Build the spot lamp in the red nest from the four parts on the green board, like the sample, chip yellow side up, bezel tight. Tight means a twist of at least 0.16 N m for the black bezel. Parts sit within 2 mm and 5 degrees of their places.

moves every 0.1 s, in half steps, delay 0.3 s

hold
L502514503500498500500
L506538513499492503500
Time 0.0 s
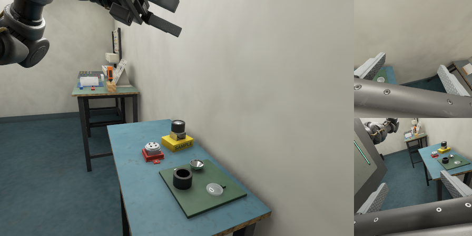C520 R492521226465522591594502535110e508535107 L501486350592536484493476403110e397500384

L505540516
L503520508498496501500
hold
L500502500500498500460e510506501
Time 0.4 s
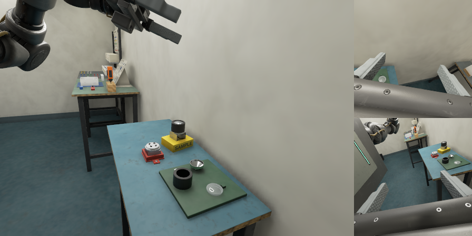C520 R492521226465522591594502535110e508535107 L502491351592537487496475403110e397502384

L505536511499494503460e512530500
L512578526498486504460e502556496
L514604536494480506460e500574493
L516606539496478508466
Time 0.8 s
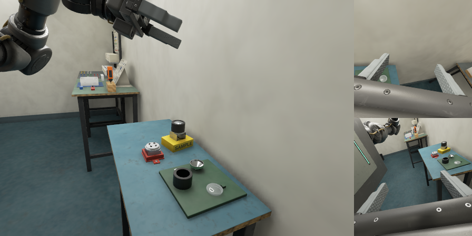C520 R492521226465522591594502535110e508535107 L503495353592538490499475403082e398507384

L515606538496476508500
L514606536496472508500
L511602536495468511500
L510594534495466511500
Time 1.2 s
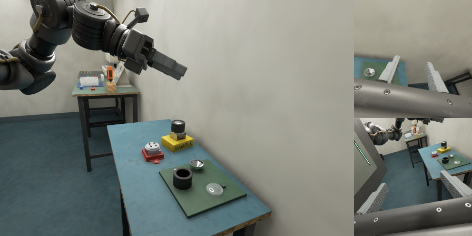C520 R492521226465522591594502535110e508535107 L506515360591542500513472405046e398518382

L508582531493464512500e514480507
L508570526493464512500e530464514
L504558524493466512500e545470511
L500552522495468511500e560500504
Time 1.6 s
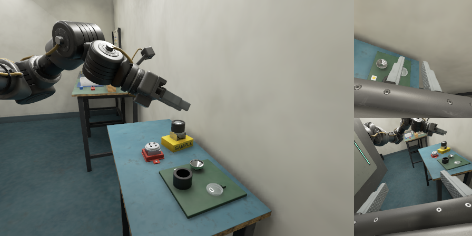C520 R492521226465522591594502535110e508535107 L508537367585548519537470412036e399526381

L499542517494472509500e565514498
L500532512496478508500e558510500
L503522508497482507500e552488502
L502520506497484507500e542466506
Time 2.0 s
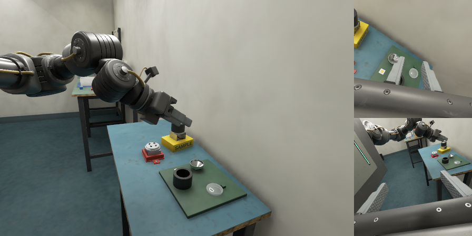C520 R492521226465522591594502535110e508535107 L509550372573557538561470427036e411523382

L500520507497486507500e532450508
L499520506497486507500e535446506
L499518506498486504500e535446503
L499518506498486504500e538446499
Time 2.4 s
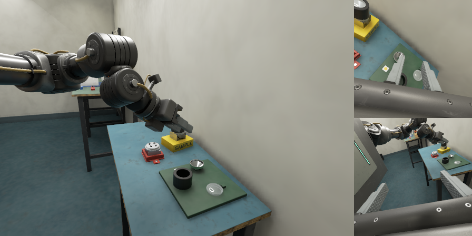C520 R492521226465522591594502535110e508535107 L510553374566560545570471435036e418520383

L497518507497486507500e540446500
L499516506497486507500e544446495
L499518506497484507500e551442490
Re500502500 L497524507496480508500e563434483
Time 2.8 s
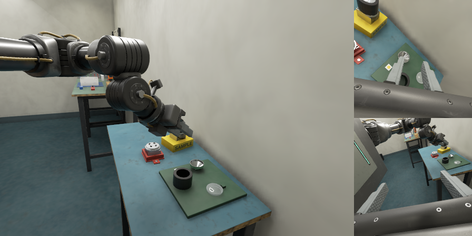C520 R492521226465522591594502535110e508535107 L510558375559563551578472444036e428505383

L495528511494474509500e570434476
L495528515495470511500e581444466
L497530514496466512500e585450461
L494532513494464513500e581466459
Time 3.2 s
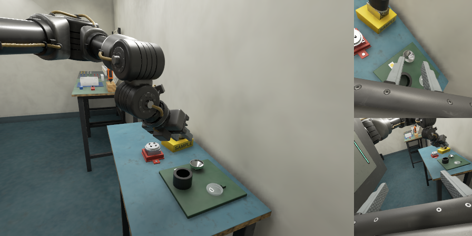C520 R492522226465522591594502535110e508536107 L509563377548567557587474458036e440492380

L495532511493462512500e572478460
L496534508493462512500e568482458
L496534508493464512500e562488459
L496534508492464513500e556494461
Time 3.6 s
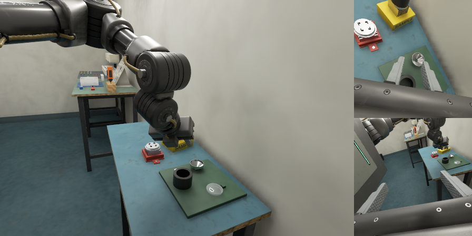C520 R492521226465522591594502535110e508535107 L509568380529572563596480479036e453486374

L496534508492464513500e551498462
L496534508493464512500
L497534507493464512500
L497534507493466512500
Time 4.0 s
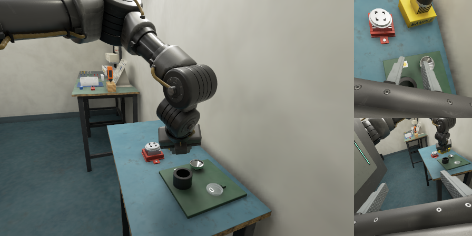C520 R492521226465522591594502535110e508535107 L508576382502578563599489510036e469483363

L497534507494468509500
L498532504496476508500
L497530502498486504500
L497520499
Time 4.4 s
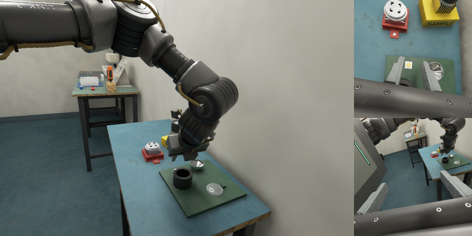C520 R492521226465522591594502535110e508535107 L507583383482580558594497533036e476488359

L498508501500500500500
L500500500
hold
L500500500500500500489
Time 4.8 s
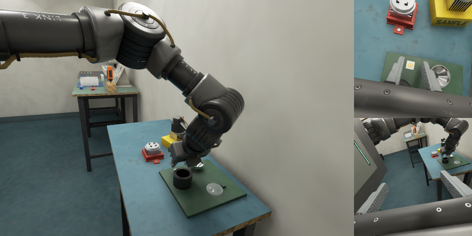C520 R492521226465522591594502535110e508535107 L507588384475580555591500542036e480494356

L498508501
L495518503
L495522503
L497520502
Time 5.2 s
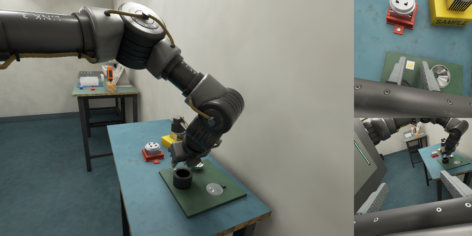C520 R492521226465522591594502535110e508536107 L507588384475580555591500542026e480494356

L498514501
L500508500
hold
hold
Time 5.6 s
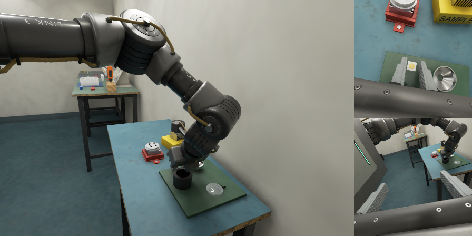C520 R492521226465522591594502535110e508536107 L506593384475580555591500542025e480497356

L500502500498500501490
hold
hold
hold
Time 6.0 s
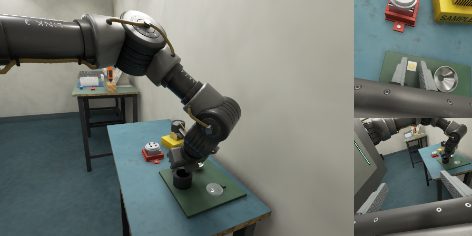C520 R492521226465522591594502535110e508536107 L506593384475580555591500542025e480498356

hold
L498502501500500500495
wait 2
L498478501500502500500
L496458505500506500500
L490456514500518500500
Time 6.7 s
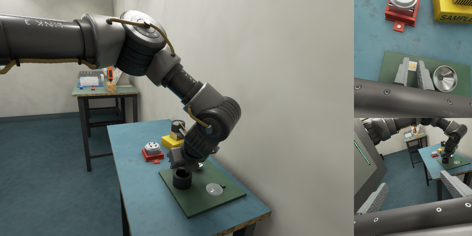C520 R492521226465522591594502535110e508536107 L506593384475580555591500541018e480498356

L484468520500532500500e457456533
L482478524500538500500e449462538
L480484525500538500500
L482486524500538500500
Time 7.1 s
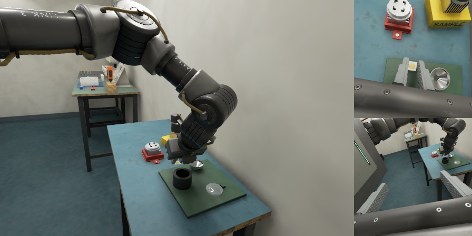C520 R492521226465522591594502535110e508536107 L505586386480580557595500532019e477492359

L481488522500538500500e428494547
L481490522500538500500e416502550
L481490522499538498500e409512550
L483490521499538498500e399526550
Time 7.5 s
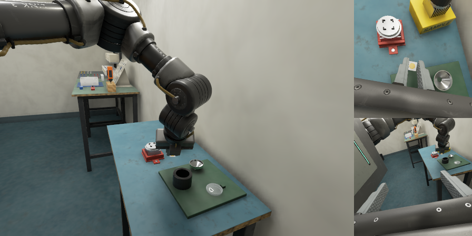C520 R492521226465522591594502535110e508536107 L501582391497580560600500504018e465486367

L483492521500538500500e391536545
L481492522502540499500e385542540
L483492521502540499500e384542531
L481492522500538500500e386536520
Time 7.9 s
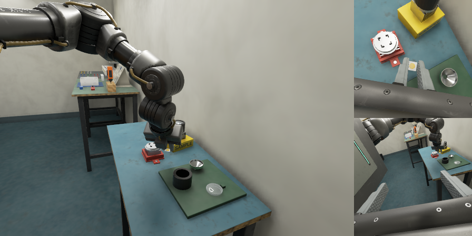C520 R492521226465522591594502535110e508535107 L497580396514580558597500476018e446489378

L480492520500538500500
L482490519500540500500
L482492517500540500500
L482494517499540498500
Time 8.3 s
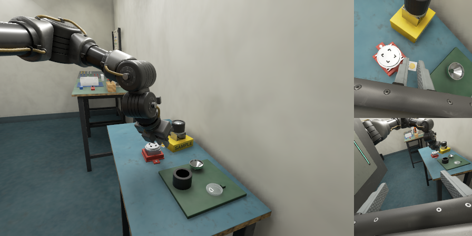C520 R492521226465522591594502535110e508535107 L493579401530580552586500450018e422497384

L480494518501540497500
L479496519502540499500
L479496519500538500500
L481500515500536500500
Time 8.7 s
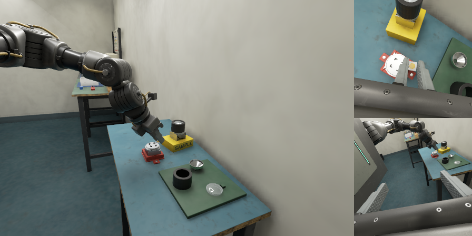C520 R492521226465522591594502535110e508535107 L489577404544580541568500427018e401502384

L483506514500534500500
L489518509500522500500
L495528503
L498520501
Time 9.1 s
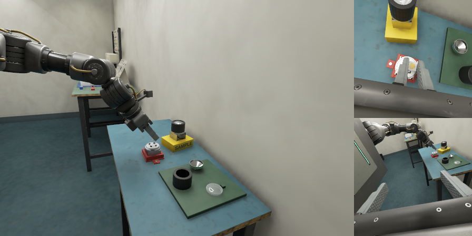C520 R492521226465522591594502535110e508535107 L484577408554580526543500410018e387506381

hold
L500500500
hold
hold
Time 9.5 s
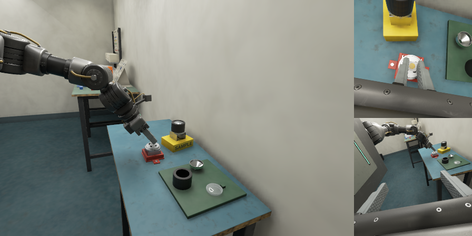C520 R492521226465522591594502535110e508535107 L483581409555580524540500408018e387506381

L500502500501502502500
L499506498
L499506498
L500506500
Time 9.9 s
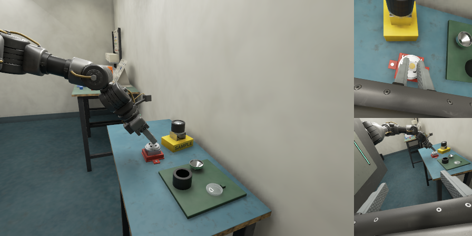C520 R492521226465522591594502535110e508535107 L483581409555580524539500408018e387506381

L500506500
L500508500
L500508500
L500506500
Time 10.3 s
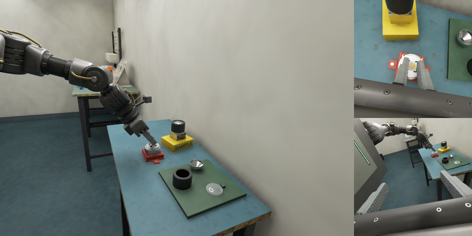C520 R492521226465522591594502535110e508535107 L483583409555580524539500408018e387506382

hold
hold
hold
L500500500500500500510
